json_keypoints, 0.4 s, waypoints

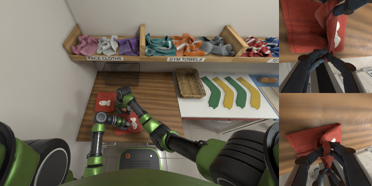R 428 101 877, -19 -30 -93, 3 -95 30, 0, tips 0 -7 145, 12 10 148, -12 9 147. L 317 99 877, -1 -31 -95, 4 -95 31, 0, tips 0 7 146, 12 -4 147, -12 -6 147. Base. Head 0 57. Camera 102 1 1680, 54 0 -84, 0 -100 0
{"right": {"points": [451.1, 137.3, 989.4, 427.9, 110.4, 874.4, 428.5, 91.3, 880.4], "thumb": [0.0, -6.8, 145.4], "index": [11.5, 9.8, 147.6], "middle": [-11.5, 9.4, 147.1]}, "left": {"points": [317.7, 136.4, 991.3, 317.5, 89.8, 880.3, 316.8, 108.8, 874.2], "thumb": [0.0, 7.3, 145.7], "index": [11.5, -4.1, 146.8], "middle": [-11.5, -5.5, 147.4]}, "base": [0.0, 0.0, 0.000], "head": [0.000, 0.999]}

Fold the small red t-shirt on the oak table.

{"right": {"points": [448.0, 182.6, 951.4, 425.1, 147.3, 838.6, 425.8, 128.7, 846.0], "thumb": [0.0, 24.7, 124.7], "index": [11.5, -18.0, 132.9], "middle": [-11.5, -16.5, 133.3]}, "left": {"points": [315.0, 180.5, 952.9, 314.6, 126.0, 845.5, 313.9, 144.5, 838.0], "thumb": [0.0, -25.3, 124.0], "index": [11.5, 20.3, 132.1], "middle": [-11.5, 20.5, 132.0]}, "base": [-0.3, 0.1, 0.000], "head": [0.000, 0.998]}
